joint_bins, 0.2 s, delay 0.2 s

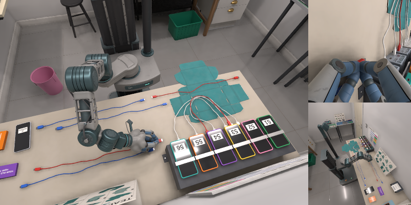R joints 63 -51 47 95 -61 30 -18, 546 29 845, 4 77 -64, 73 42 54, 0, tips 0 -9 158, 9 0 158, 0 9 159, -9 0 159. Torso joints 520. Base. Camera 779 -64 1668, -47 17 -86, 29 96 2

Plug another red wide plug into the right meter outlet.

128 129 126 128 127 129 130 0 128 128 128 128 128 127 128 128 128 129 128 127 128 128 128 128
